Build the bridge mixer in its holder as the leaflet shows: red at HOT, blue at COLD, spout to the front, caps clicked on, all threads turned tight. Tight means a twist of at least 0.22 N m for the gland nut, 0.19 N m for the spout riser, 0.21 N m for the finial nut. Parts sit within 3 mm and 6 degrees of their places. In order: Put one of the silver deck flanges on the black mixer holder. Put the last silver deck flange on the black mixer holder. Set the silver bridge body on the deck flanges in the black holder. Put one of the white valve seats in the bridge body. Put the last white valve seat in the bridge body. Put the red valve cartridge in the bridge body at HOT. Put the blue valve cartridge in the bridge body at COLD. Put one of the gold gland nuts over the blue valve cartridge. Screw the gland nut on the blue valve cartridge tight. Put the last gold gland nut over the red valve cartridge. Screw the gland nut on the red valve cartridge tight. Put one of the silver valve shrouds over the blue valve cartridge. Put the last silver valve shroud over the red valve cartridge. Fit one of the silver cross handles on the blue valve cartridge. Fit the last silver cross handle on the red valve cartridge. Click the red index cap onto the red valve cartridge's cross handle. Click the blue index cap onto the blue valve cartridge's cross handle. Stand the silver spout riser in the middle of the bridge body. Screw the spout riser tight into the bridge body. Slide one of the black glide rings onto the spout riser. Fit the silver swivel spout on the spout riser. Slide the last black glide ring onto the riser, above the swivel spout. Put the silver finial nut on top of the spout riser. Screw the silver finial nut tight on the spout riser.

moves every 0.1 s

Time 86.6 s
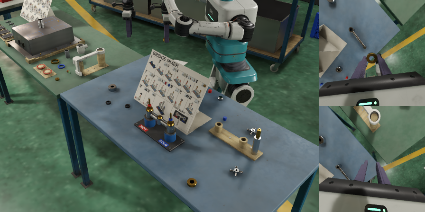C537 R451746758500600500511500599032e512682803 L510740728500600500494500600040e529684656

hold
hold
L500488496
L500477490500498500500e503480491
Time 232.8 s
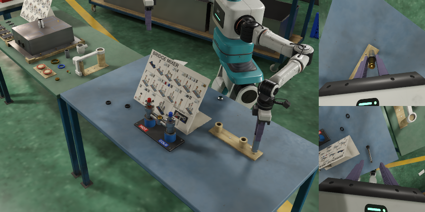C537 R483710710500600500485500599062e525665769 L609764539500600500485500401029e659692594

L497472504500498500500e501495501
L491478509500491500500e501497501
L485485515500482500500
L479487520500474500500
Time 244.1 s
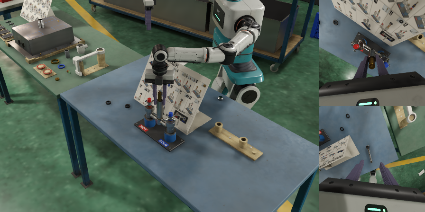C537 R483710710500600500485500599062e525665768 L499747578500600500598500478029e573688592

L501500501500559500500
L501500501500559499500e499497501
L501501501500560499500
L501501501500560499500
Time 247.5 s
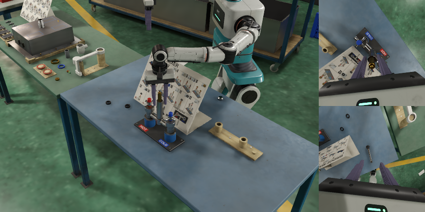C537 R483710710500600500485500599062e525665768 L499747578500600500404500473040e573688592

L501500500500441500500
L500500500500441501500
L500500500500442501500
L500500500500442500500
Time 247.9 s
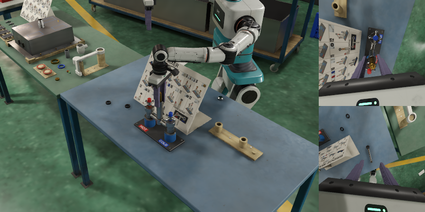C537 R483710710500600500485500599062e525665768 L499747578500600500461500408040e573688592

L500501500500442500500
L500501500500442500500
L500500500500442500500
L500499500500441500500
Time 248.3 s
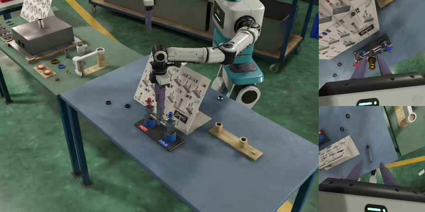C537 R483710710500600500485500599062e525665768 L499747578500600500547500412040e573688592

L500500500500441500500e501496500
L500500500500442500500
L500500500500442501500
L500501500500442500500
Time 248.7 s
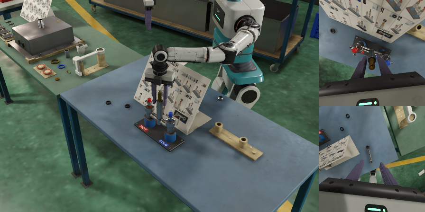C537 R483710710500600500485500599062e525664768 L499747578500600500598500481040e573688592

L500500500500442500500
L500500500500442500500
L500500500500441500500
L500500500500441500500
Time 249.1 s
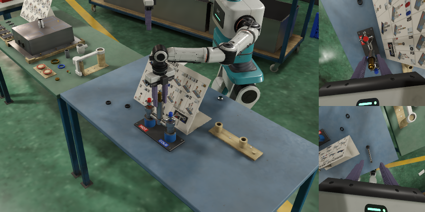C537 R483710710500600500485500599062e525664768 L499747578500600500576500565040e573688592

L500500500500442500500
L500500500500446500478
L500500500500465500500
L500500500500485500500
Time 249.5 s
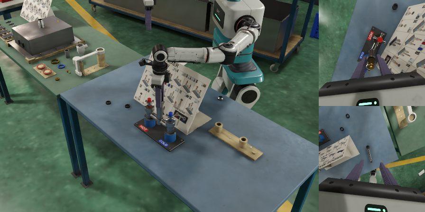C537 R483710710500600500485500599062e525664768 L499747578500600500522500598040e573688592

hold
hold
hold
hold
hold
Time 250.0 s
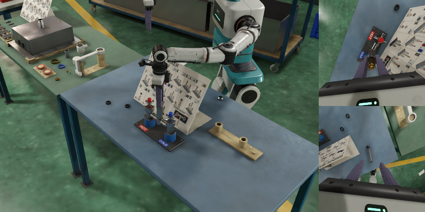C537 R483710710500600500485500599062e525664768 L499747578500600500520500598029e573688592

L500500501500525500500
L500500501500550500500
L500500501500558500500
L500500501500559500500e499496500
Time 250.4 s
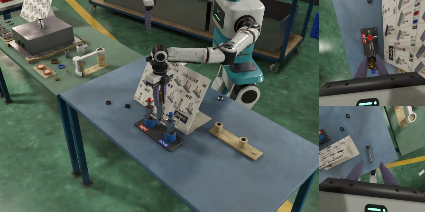C537 R483710710500600500485500599062e525664768 L499747578500600499578501562029e573688592

L500500501500559500500
L500500501500559499500
L500500501500559499500
L501500501500559500500
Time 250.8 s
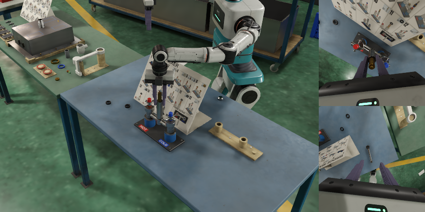C537 R483710710500600500485500599062e525665768 L499747578500600500598500479029e573688592

L501500501500560500500
L501500501500560499500
L501500501500559499500
L501500501500559499500
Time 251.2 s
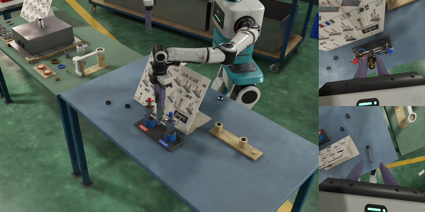C537 R483710710500600500485500599062e525665768 L499747578499600500544500410029e573688592

L501500501500559499500
L501500501500559499500
L501500501500559499500
L501500501499559499500e500497500
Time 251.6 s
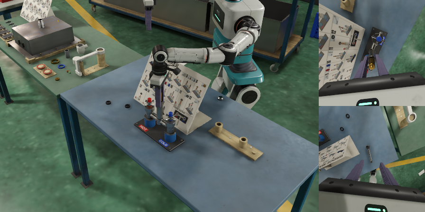C537 R483710710500600500485500599062e525665768 L499748578500600500458500409029e573689592

L501500500499559500500
L501500500500559500500
L500500500500558499500
L500500500500558499500
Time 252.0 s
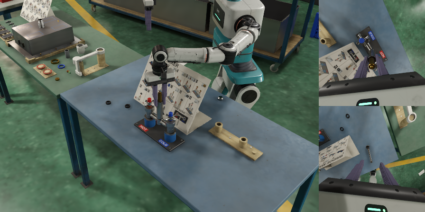C537 R483710710500600500485500599062e525664769 L499748578500600500403500476029e573688592

L501500500500559500500
L501500500500559500500
L500500500500558500500
L500500500500558500500
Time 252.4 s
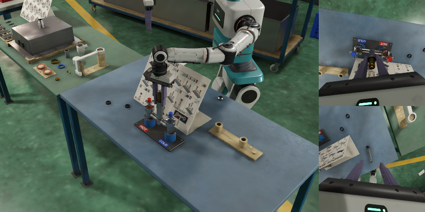C537 R483710710500600500485500599062e525664769 L499748578500600500421500561029e573688592

L500500501500559500500
L500500501500555500511
L500500501500535500500
L500500501500514500500
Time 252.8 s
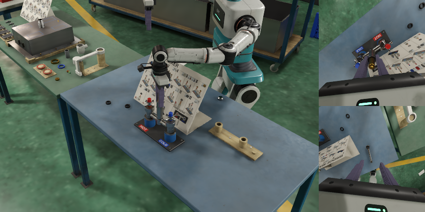C537 R483710710500600500485500599062e525664769 L499748578500600500474500596033e573689592

L500500501500504500500
hold
L500500499
hold
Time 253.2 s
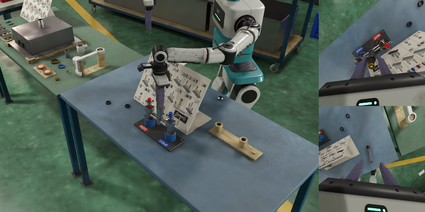C537 R483710710500600500485500599062e525664769 L499748578500600500475500597040e573689592

hold
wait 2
L500500500500475500500
L500500500500451500500e502497500
L500500500500443500500
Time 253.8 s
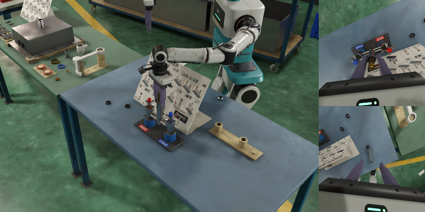C537 R483710710500600500485500599062e525664769 L499748578500600500442500582040e573688592

L500499500500442500500
L500500500500441500500
L500500500500441501500
L500500500500442501500
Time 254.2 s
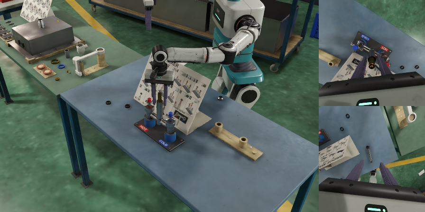C537 R483710710500600500485500599062e525664769 L499748578500600500400500506040e573688592

L500500500500442500500
L500500500500441500500
L500500500500441500500
L501500500500442500500e502498500
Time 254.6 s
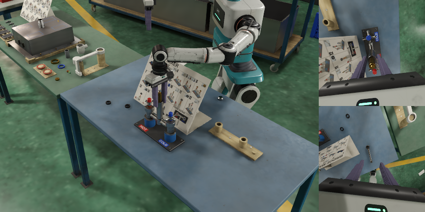C537 R483710710500600500485500599062e525664769 L499748578500600500433500426040e573689592

L500500500500442501500
L500500500500442501500
L500500500500442500500
L500500500500441500500
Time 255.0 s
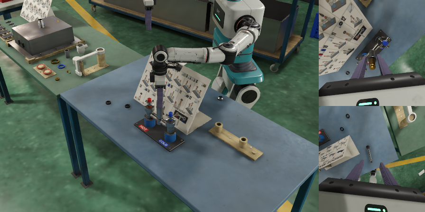C537 R483710710500600500485500599062e525664769 L499748578500600500515500401040e573688592

L500500500500441500500
L500500500500442500500
L500500500500442501500e500497499
L500500500500442501500
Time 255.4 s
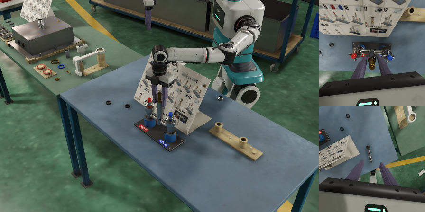C537 R483710710500600500485500599062e525665768 L499748578500600500587500450040e573688592

L500500500500442500500
L500500500500442500500
L500500500500441500500
L500500500500441500500
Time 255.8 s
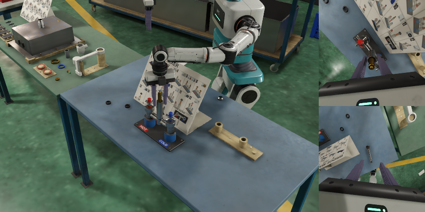C537 R483710710500600500485500599062e525665768 L499748578500600500593500536040e573688592

L500500500500442500500
L500500500500442500500
L500500500500445500478
L500500500500465500500
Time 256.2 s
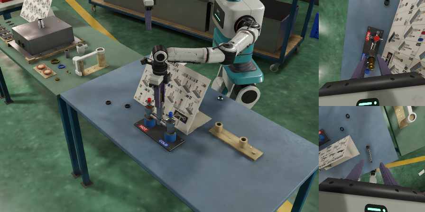C537 R483710710500600500485500599062e525665768 L499748578500600500533500595040e573688592

L500500500500486500500
hold
hold
hold
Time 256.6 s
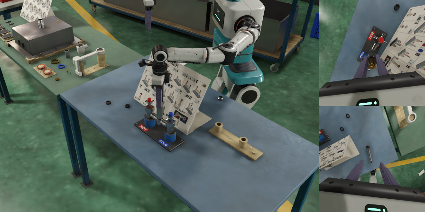C537 R483710710500600500485500599062e525665768 L499748578500600499520500598029e572688592

hold
hold
L500500501500524500500
L500500501501549500500
L500500501501558500500e500497500
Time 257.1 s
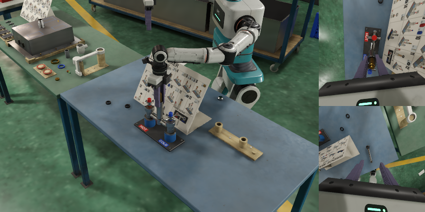C537 R483710710500600500485500599062e525665768 L499748578500600500562500578029e573689592

L500500501500559500500
L500500501500559500500
L500500501500559500500
L501500501500560500500
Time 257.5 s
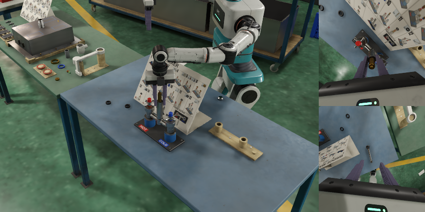C537 R483710710500600500485500599062e525665768 L499748578499600499600501500029e573688592

L501500501500560499500
L500500501500559499500
L501500501500559499500
L501500501500559499500
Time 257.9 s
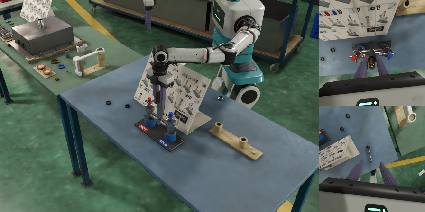C537 R483710710500600500485500599062e525665768 L499748578499600500563500422029e573688592

L501500501500559499500
L501500501500559499500
L501500501500559499500
L501500501499559499500e501498500
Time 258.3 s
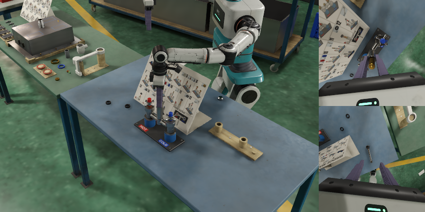C537 R483710710500600500485500599062e525665768 L499748578499600500479500402029e573689592

L501500500499559499500
L500500500500559499500
L500500500500559499500
L501500500500559500500
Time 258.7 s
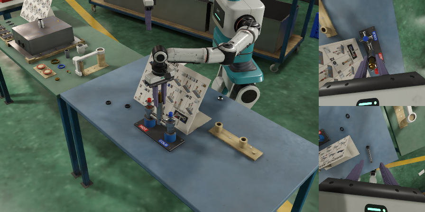C537 R483710710500600500485500599062e525664769 L499748578500600500410500456029e573688592

L501500500499558500500
L501500500499558500500
L500500500500559500500
L500500500500559500500
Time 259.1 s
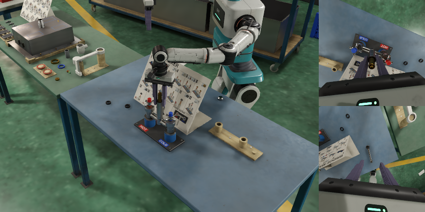C537 R483710710500600500485500599062e525664769 L499748578500600500409500542029e573689592

L500500500500558500500
L500500500500558500500
L500500500500555500511e502498500
L500500501500536500500
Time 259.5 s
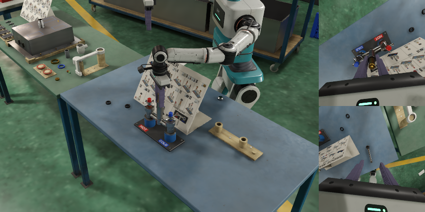C537 R483710710500600500485500599062e525664769 L499748578500600500469500595029e573688592

L500500501500514500500
L500500500
hold
L500500499500500500500
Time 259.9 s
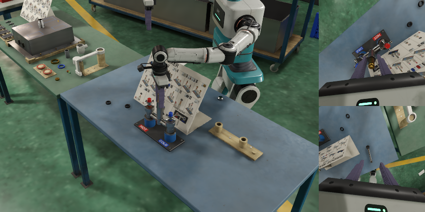C537 R483710710500600500485500599062e525664769 L499748578500600500475500597040e573688592

L500500500
hold
hold
hold
L500500500500476500500
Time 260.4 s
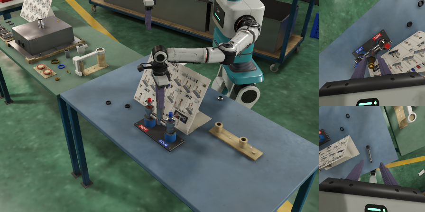C537 R483710710500600500485500599062e525664769 L499748578500600500470500596040e573688592

L500500500500452500500
L500500500500444500500
L500500500500443501500
L500500500500443501500
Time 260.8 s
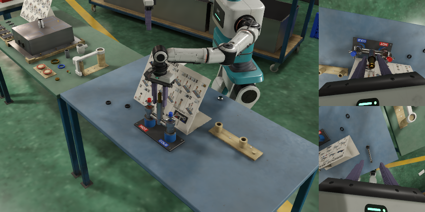C537 R483710710500600500485500599062e525664769 L499748578500600500409500541040e573689592

L500500500500443500500
L500500500500443500500e498496501
L500500500500443500500
L500499500500443501500
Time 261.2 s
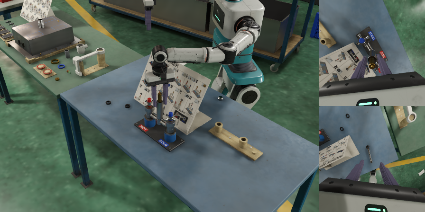C537 R483710710500600500485500599062e525665768 L499748578500600500410500456040e573688592

L500500500500443501500
L500501500500443500500
L500500500501443500500
L500500500500444500500
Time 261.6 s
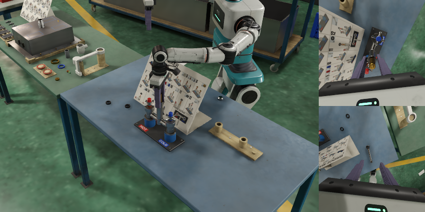C537 R483710710500600500485500599062e525665768 L499748578500600500476500403040e573688592

L500500500500444500500
L500500500500443501500
L500500500500443501500
L500500500500443500500
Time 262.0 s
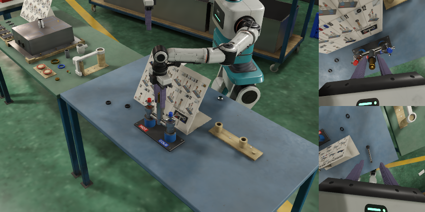C537 R483710710500600500485500599062e525665768 L499748578500600500558500419040e573689592

L500500500500447500478
L500500500500466500500
L500500500500486500500
L500500500500496500500
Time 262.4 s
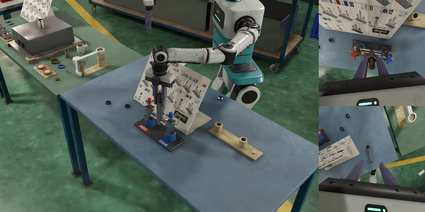C537 R483710710500600500485500599062e525665768 L499748578500600500587500450030e573689592

hold
hold
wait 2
L500500500500522500500e499495500
L500500500500544500500
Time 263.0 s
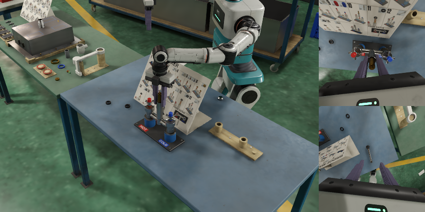C537 R483710710500600500485500599062e525665768 L499748578500600500579500439029e573688592

L500500500500551500500
L500500500500551500500
L500500500500551500500
L500500500500551500500
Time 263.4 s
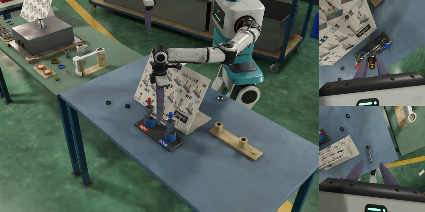C537 R483710710500600500485500599062e525665768 L499748578500600500514500401029e573688592

L499500501500552500500
L499500501500552500500
L499500501500551500500
L500500501500551500500
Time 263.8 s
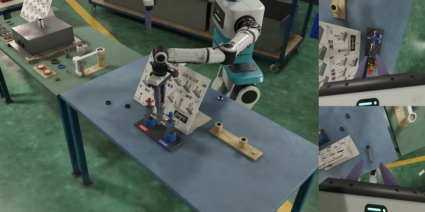C537 R483710710500600500485500599062e525665768 L499748578500600500440500420029e573688592

L500500501499552500500
L500500502500552500500
L499500501500552500500
L499500501500553500500
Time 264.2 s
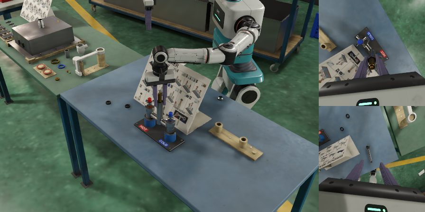C537 R483710710500600500485500599062e525665768 L499748578500600500401500485030e573689592

L500500501500553500500
L500500500499550500500
L500500500499535500500
L500500500500519500500e501496500
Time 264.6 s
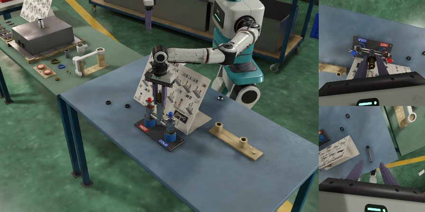C537 R483710710500600500485500599062e525665768 L499748578500600500413500550030e573689592

L500500500500512500500
L500500500500510500500
L500500500500509500500
L500500500500509500500
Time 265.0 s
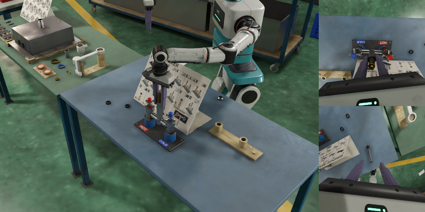C537 R483710710500600500485500599062e525665768 L499748578500600500422500562029e573688592

hold
hold
hold
L500500500500501500514
hold
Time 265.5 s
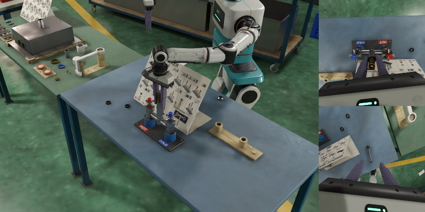C537 R483710710500600500485500599062e525665768 L499748578500600500424500565029e573688592

hold
hold
hold
hold
L500495500
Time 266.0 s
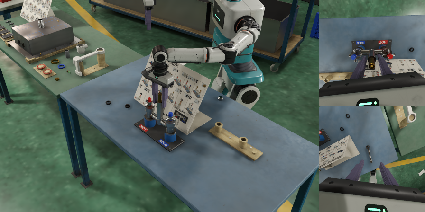C537 R483710710500600500485500599062e525665768 L499748578500600500425500566043e573688592

L500485500500499500500
L500473500500498500500
L500462500
L500459500
